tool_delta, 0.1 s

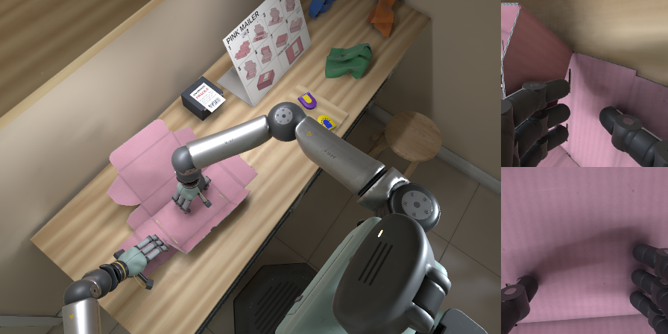R -136 1159 396, -1 100 -1, -71 -1 -70, 80, tips 0 -50 145, 23 48 147, 0 48 147, -23 48 147. L -242 1142 209, 48 71 52, -49 71 -51, 25, tips 0 22 145, 23 -21 147, 0 -20 147, -23 -21 147. Base. Camera 1999, 5 91 40, 100 -5 0

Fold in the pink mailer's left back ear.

R501499513499500499485t500504501i500498501m500499500r500500500 L466522479500494493501t500500500i500501500m500500500r500500500 B500500500
